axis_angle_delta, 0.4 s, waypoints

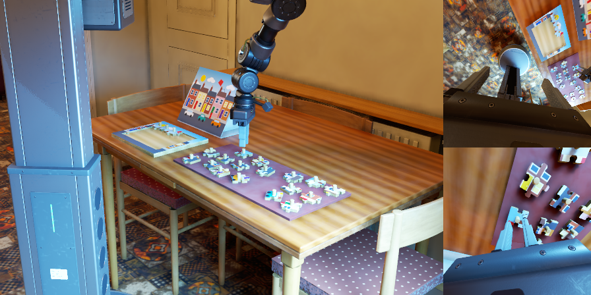R 272 -494 833, 0 0 -100, -97 26 0, 22. L 316 27 1257, 0 0 -100, 0 -100 0, 110. Base. Camera -1392 -494 1420, 94 4 -34, 5 -100 1

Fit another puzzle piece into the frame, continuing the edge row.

right position: -0.1 0.0 -2.6; rotation: -0.55 -0.79 0.26 0.1
left position: 0.0 0.0 0.0
base: 0.0 0.0 0.0
